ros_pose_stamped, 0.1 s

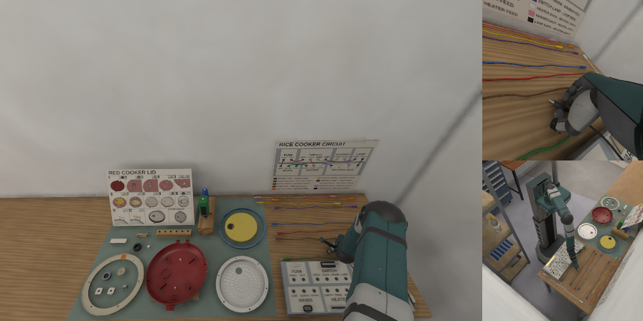R 589 -196 5, 15 18 -97, 76 -65 0, 12, tips 18 28 107, 17 67 108, 6 43 74. Base. Camera 24 182 1026, 74 8 -66, 10 -99 0
pose: {position: {x: 0.5893, y: -0.1963, z: 0.0051}, orientation: {x: -0.903, y: -0.413, z: -0.109, w: 0.052}}
gripper: {position: 0.0116}
thumb: {thumb_x: 0.0177, thumb_y: 0.0283, thumb_z: 0.1066}
index: {index_x: 0.0173, index_y: 0.0665, index_z: 0.1076}
middle: {middle_x: 0.0064, middle_y: 0.0433, middle_z: 0.0742}
base: {forward: 0.0000, left: 0.0000, turn_left: 0.000}

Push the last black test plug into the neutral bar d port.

pose: {position: {x: 0.5893, y: -0.1953, z: -0.0010}, orientation: {x: -0.902, y: -0.413, z: -0.110, w: 0.052}}
gripper: {position: 0.0121}
thumb: {thumb_x: 0.0177, thumb_y: 0.0282, thumb_z: 0.1066}
index: {index_x: 0.0172, index_y: 0.0663, index_z: 0.1076}
middle: {middle_x: 0.0063, middle_y: 0.0434, middle_z: 0.0744}
base: {forward: 0.0001, left: 0.0000, turn_left: 0.000}
